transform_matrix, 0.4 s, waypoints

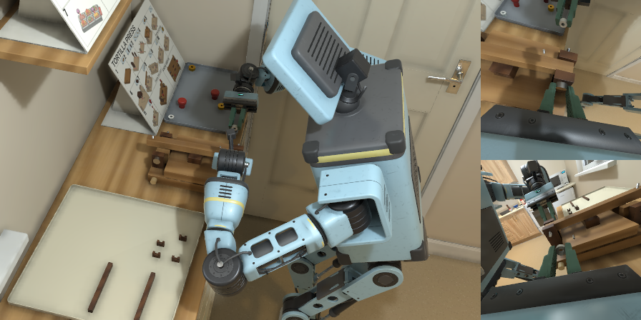R 397 -195 105, 0 97 -23, 99 -3 -14, 18. L 370 -15 103, 2 -68 -74, -100 -2 -1, 21. Base. Camera 266 1234 1380, 5 -71 -71, -98 -17 10
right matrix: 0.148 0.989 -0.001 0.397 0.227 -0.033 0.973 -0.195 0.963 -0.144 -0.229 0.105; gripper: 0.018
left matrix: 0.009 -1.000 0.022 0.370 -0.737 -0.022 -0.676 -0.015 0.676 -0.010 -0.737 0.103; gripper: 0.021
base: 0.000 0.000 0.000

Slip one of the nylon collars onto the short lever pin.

right matrix: 0.002 1.000 -0.002 0.369 0.004 0.002 1.000 -0.146 1.000 -0.002 -0.004 0.095; gripper: 0.000
left matrix: 0.010 -1.000 0.023 0.371 -0.737 -0.023 -0.675 -0.016 0.676 -0.010 -0.737 0.102; gripper: 0.000
